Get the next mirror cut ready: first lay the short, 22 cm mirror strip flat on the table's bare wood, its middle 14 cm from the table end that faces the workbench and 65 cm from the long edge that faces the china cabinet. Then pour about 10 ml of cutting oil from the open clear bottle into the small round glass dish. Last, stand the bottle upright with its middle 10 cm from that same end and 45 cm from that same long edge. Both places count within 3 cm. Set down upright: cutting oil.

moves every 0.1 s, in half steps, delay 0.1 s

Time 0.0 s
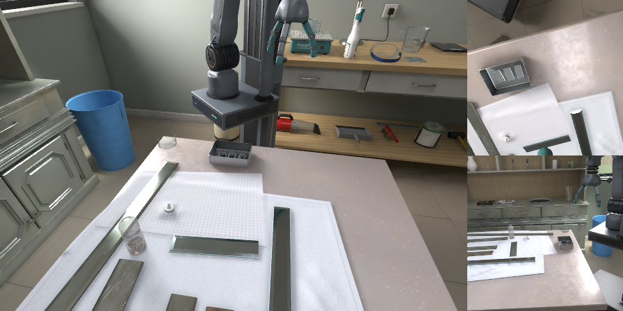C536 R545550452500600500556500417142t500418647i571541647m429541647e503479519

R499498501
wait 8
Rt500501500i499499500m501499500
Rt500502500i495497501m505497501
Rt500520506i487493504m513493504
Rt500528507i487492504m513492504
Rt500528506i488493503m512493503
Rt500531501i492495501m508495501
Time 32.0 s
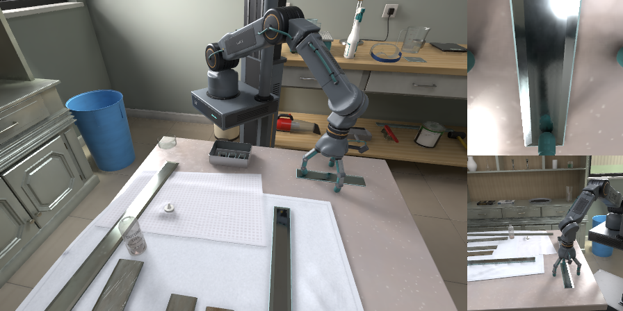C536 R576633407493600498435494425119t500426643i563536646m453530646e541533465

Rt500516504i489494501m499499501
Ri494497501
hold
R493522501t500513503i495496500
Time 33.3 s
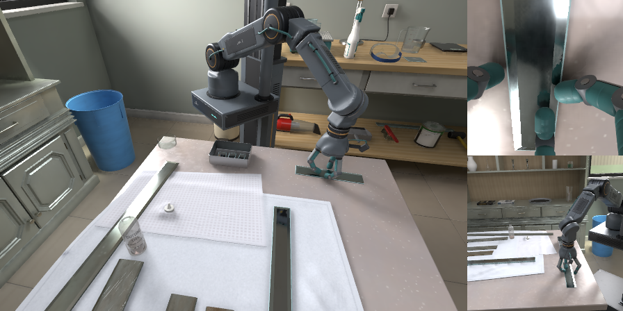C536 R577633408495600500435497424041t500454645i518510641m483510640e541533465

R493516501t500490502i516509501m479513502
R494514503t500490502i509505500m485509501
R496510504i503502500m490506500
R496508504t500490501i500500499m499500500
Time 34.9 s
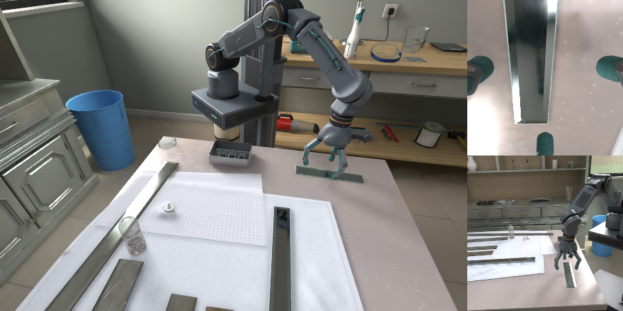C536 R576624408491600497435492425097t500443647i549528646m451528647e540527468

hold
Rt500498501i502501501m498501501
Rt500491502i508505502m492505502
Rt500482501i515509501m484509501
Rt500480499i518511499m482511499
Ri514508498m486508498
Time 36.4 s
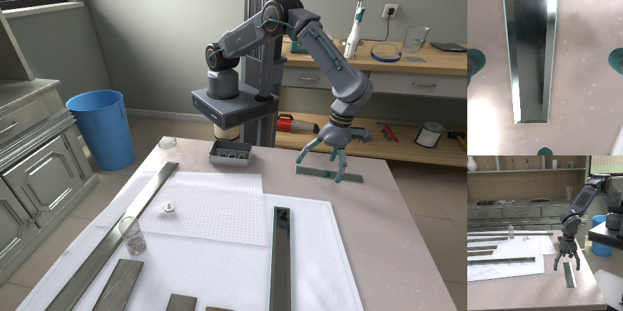C536 R576624408491600497435492425120t500440653i555532650m429541647e540527468

Rt500520499i481489499
Rt500515498i481489498
Rt500509497i482489496
Rt500509496i485491496
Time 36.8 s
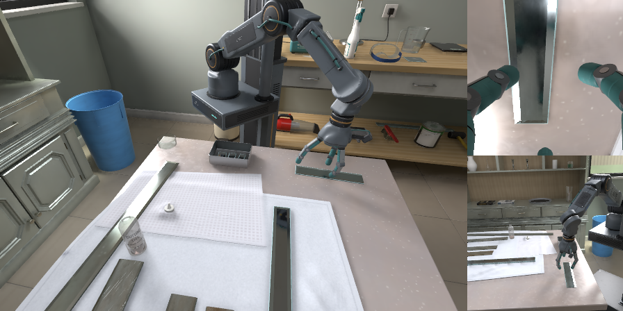C536 R576624408491600497435492425086t500467653i533519650m429541647e540527468

Rt500510495
Rt500507496
hold
hold
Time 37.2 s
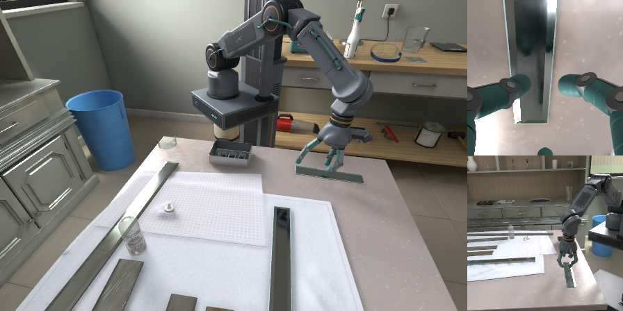C536 R576624408491600497435492425067t500478647i519511647m429541647e540527468

R485490478492500497500
R469482455486498494500
R453472429476496489500
R441466413472496488500
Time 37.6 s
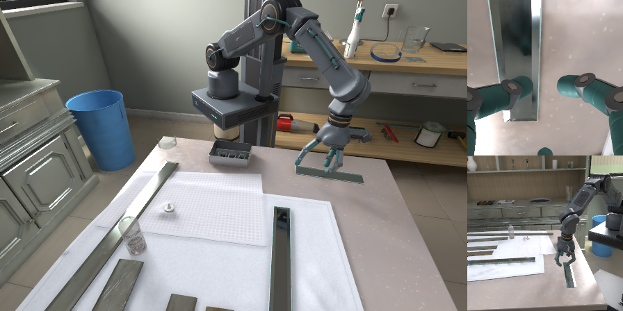C536 R573622402494599491435489425066t500479646i518510647m429541647e537525467

R433460402466494488500
R424456396462494486500
R419454395461494487500
R414452397459496489500
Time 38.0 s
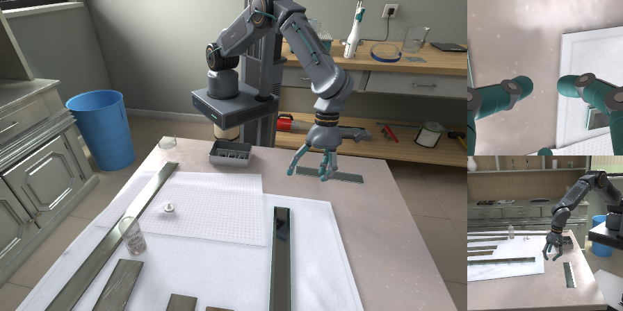C536 R563617387501597475436481425066t500479646i518510647m429541646e530522465

R410450401461496490500
R406452405459496492500
R400452410458496493500
R394454416459496494500
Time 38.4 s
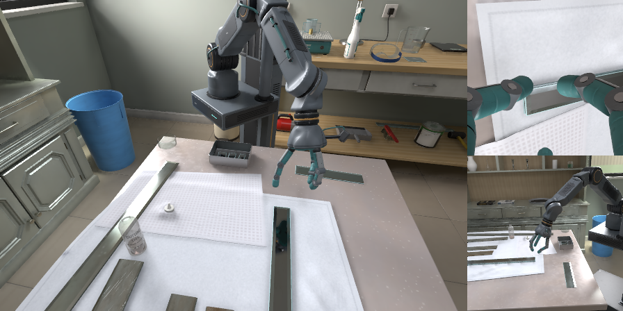C536 R549609370508589454437469429066t500479646i518510647m429541646e520518464

R391454421458498496500
R385458427459498497500
R379464435459498500500
R373470441460498501500
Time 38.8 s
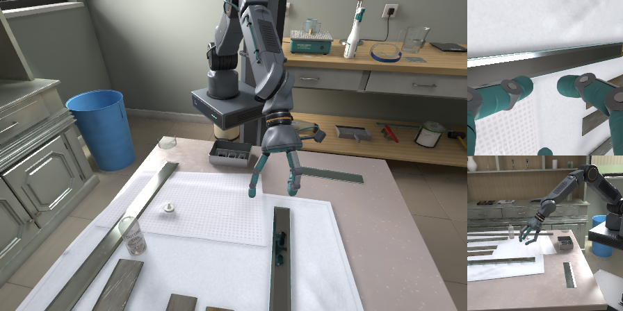C536 R532602356511576436437455437066t500479646i518510647m429541646e510515463

R367476449459498503500
R363484456460500504500
R358492466460500507500
R354500475463500510500
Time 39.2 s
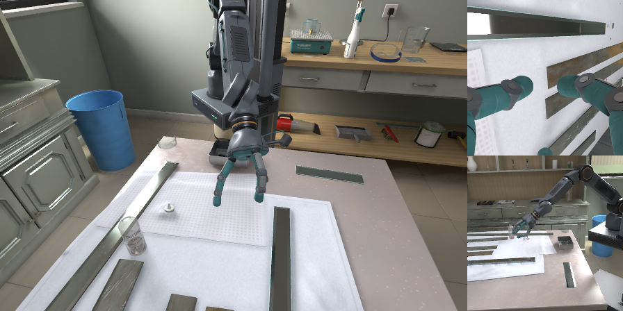C536 R511599347511560421438442448066t500479646i518510647m429541646e500515461

R355512488466502510500
R357520499466502510500
R360528511467502512500
R362536522470502512500
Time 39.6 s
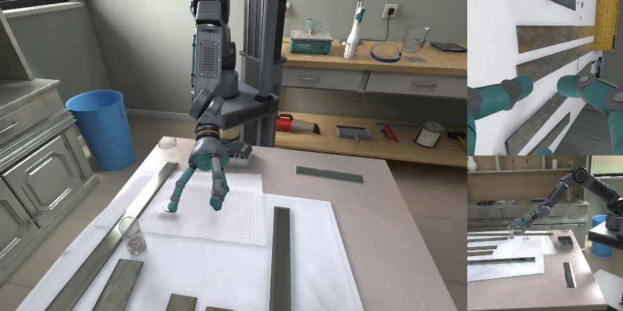C536 R485601344507542410442428462066t500479646i518510647m429541646e485519457

R367542534471502513500
R375544543474502513500
R390542546476502512500
R405538548480502511500
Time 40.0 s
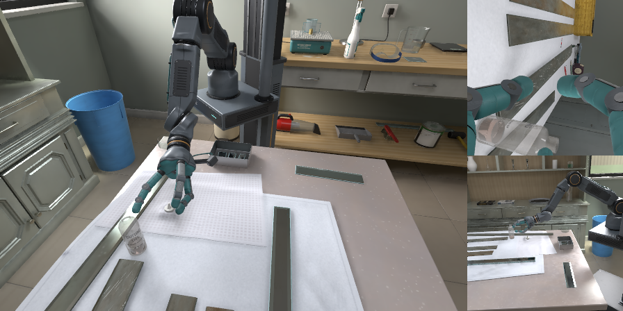C536 R467607348504530405446420472066t500479646i518510647m429541646e475524455

R425532543484502509500
R442524535488502508500
R464516523493502504500
hold
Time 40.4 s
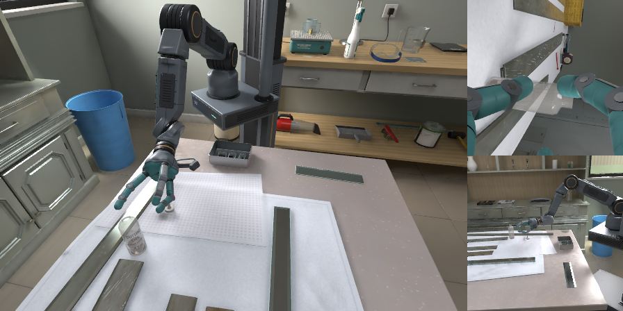C536 R454612355502522403450416480066t500479646i518510647m429541646e465530454

hold
hold
hold
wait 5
R502504487
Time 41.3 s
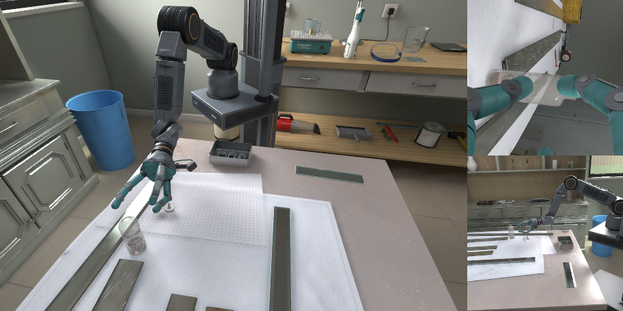C536 R453613355501521402450415481066t500479646i518510647m429541646e464531454

R501512472499500501500
R502520455
R499524446
R499526443
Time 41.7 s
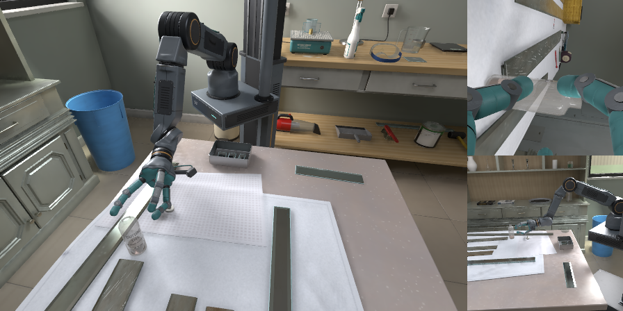C536 R453615350501521402450415482066t500479646i518510647m429541646e464534453

R496524446
R490518460
R482510475
R483504488
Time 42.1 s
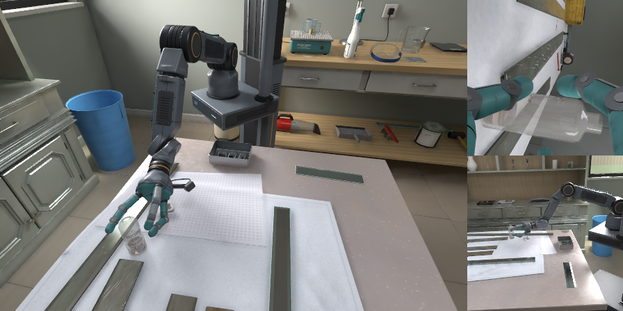C536 R452619342501521402450415482066t500479646i518510647m429541646e465542449

hold
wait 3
Rm502499500
Rm509495503
hold
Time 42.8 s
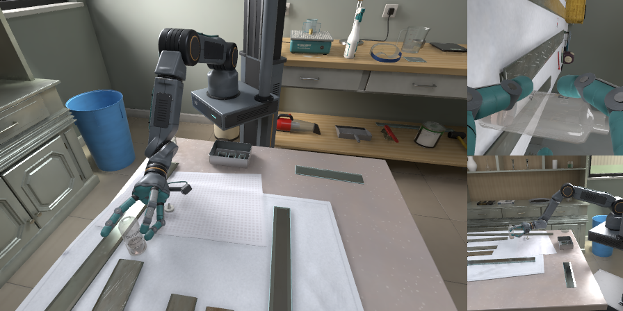C536 R450620341501521402450415482065t500479646i518510647m431540647e464545449

Rm509495503
Rm509495502
Rm509495502
Rm509495502
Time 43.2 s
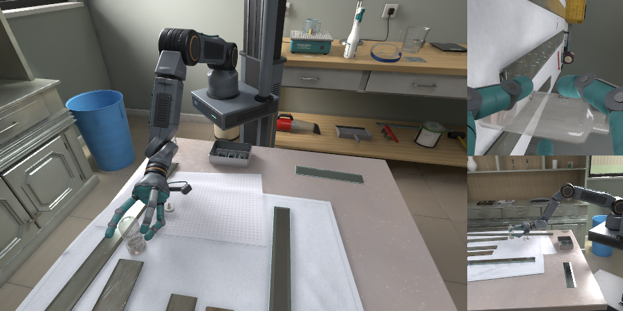C536 R450620341501521402450415482058t500479646i518510647m440535650e464545449

Rm509495501
Rm509495501
Rm509495501
Rm509495500
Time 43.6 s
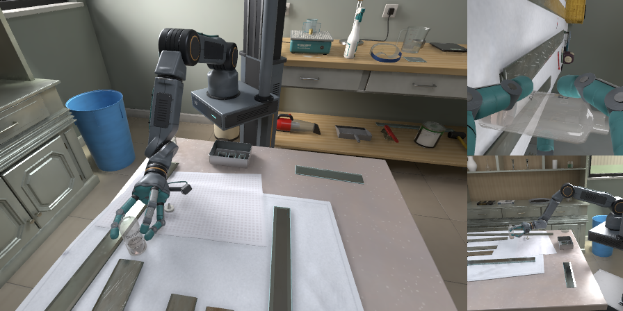C536 R450620341501521402450415482049t500479646i518510647m451528652e464545449

Rm509495500
Rm509495500
Rm509495499
Rm509495499
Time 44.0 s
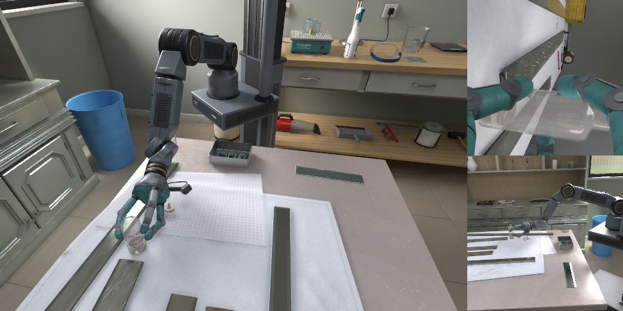C536 R450620341501521402450415482042t500479646i518510647m461523652e464545449

Ri500501500m508494499
Ri499502500m508494499
Ri498503500m508494499
Rt500501500i497504500
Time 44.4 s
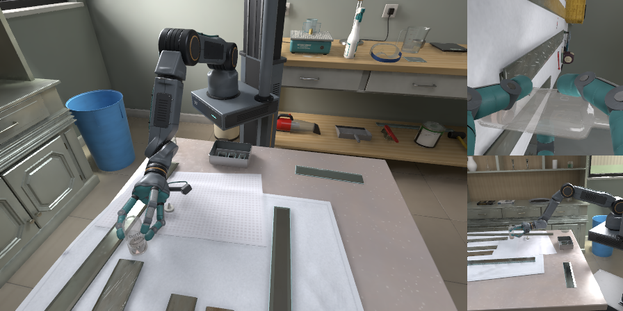C536 R450620341501521402450415482040t500478647i519510647m464521652e464545449

Rt500502500i496505500
hold
hold
hold
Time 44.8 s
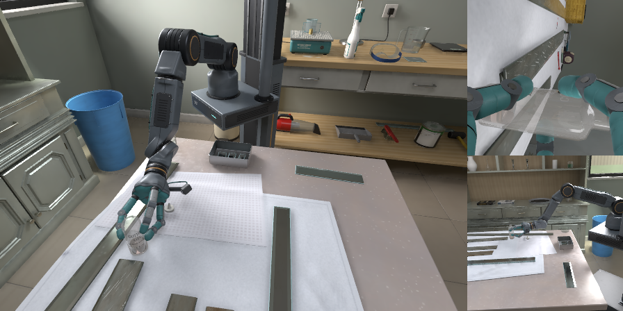C536 R450620341501521402450415482040t500479647i518512647m463521652e464545449

R500484500
R501470501
R501454504
R500446508
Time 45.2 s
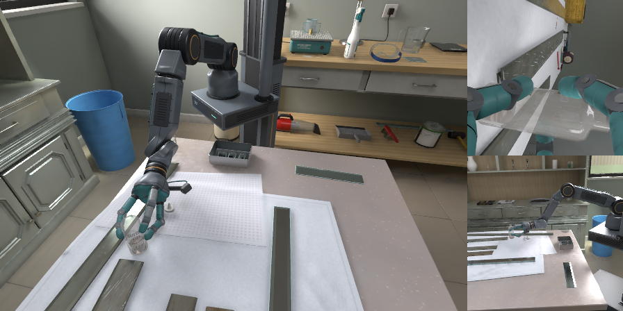C536 R450618341501521402450415482040t500479647i518512647m463521652e464543449

R498442513
R500444514
R500458511
hold
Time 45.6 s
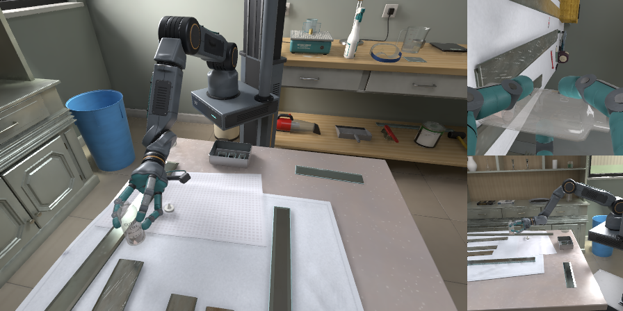C536 R450609342501521402450415482040t500479647i518512647m463521652e464535452

hold
hold
hold
R505486511504502493500
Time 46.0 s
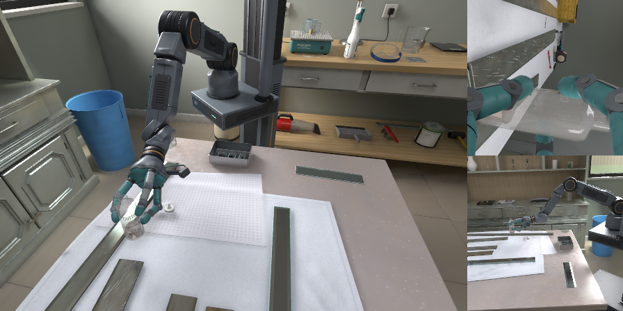C536 R450607343501521402450415482040t500479647i518512647m463521652e464534453

R509474519510504485500
R515462530516506476500
R519454537521508470500
R520452547525512465500
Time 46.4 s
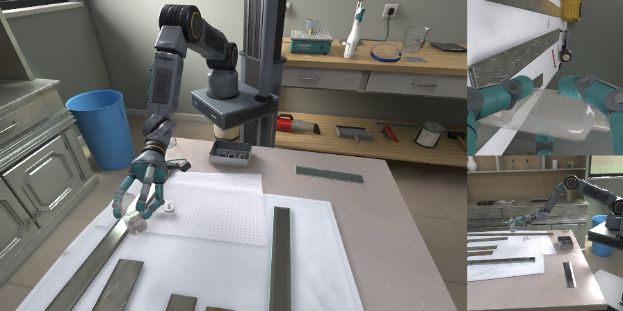C536 R452605345501525403445419479040t500479647i518512647m463521652e466529455

R521454554528514466500
R521458563531518466500
R519464570531520466500
R517470577532522467500
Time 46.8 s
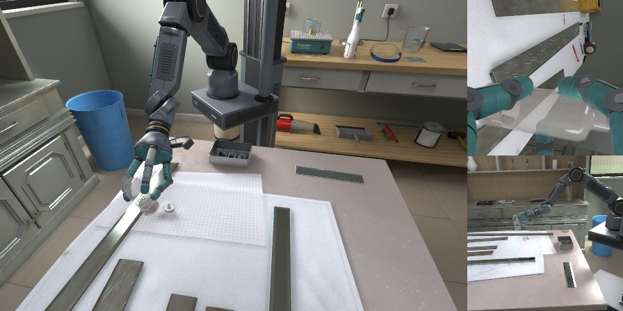C536 R455598353500539408429435473040t500479647i518512647m463521652e469516462

R516478581531524468500
R513484587531526471500
R511492591532528473500
R508498594532530476500
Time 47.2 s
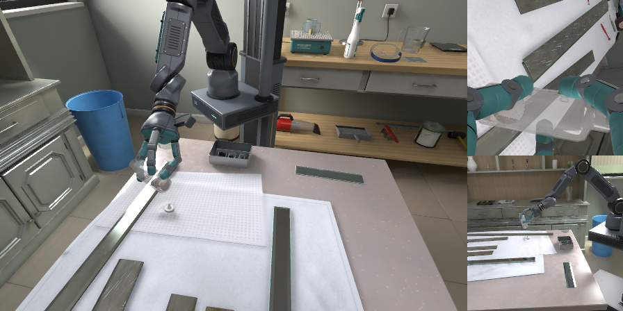C536 R457595367496557418414456474040t500479647i518512647m463521652e474502474

R507506598533532477500
R504512601533532480500
R502516605533534483500
R499520608532536484500
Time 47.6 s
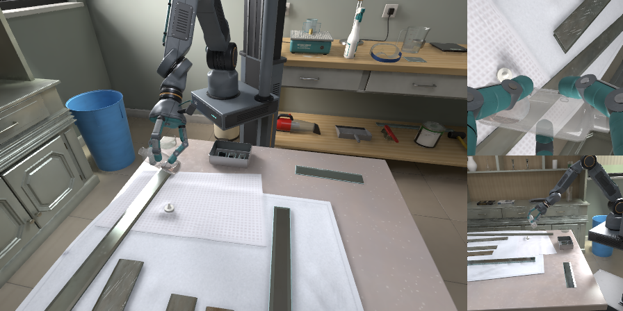C536 R458596381492570429406470482040t500479647i518512647m463521652e476496480

R499522610532536487500
R498526615531538490500
R496526616531538493500
R495528617531540495500
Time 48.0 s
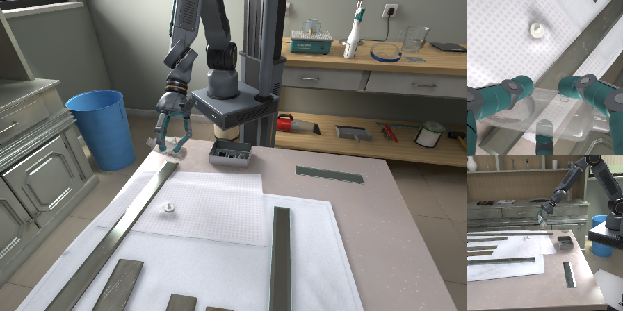C536 R457600399485582444402480497040t500479647i518512647m463521652e479491487

R493528619530540497500
R490526621530542500500
R489524623530542500500
R487520624530542502500
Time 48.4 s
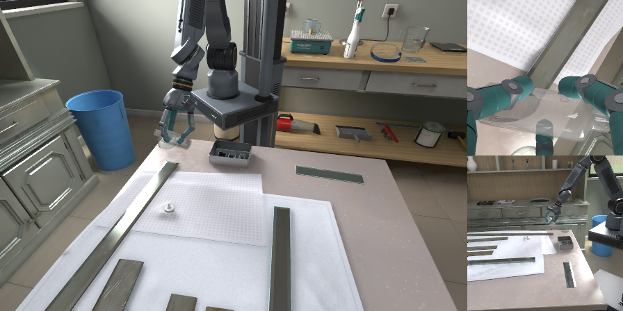C536 R456605418477590463403481515040t500479647i518512647m463521652e481488492

R487516624530542505500
R486512623528540509500
R485510618527540508500
R488512593523530492500
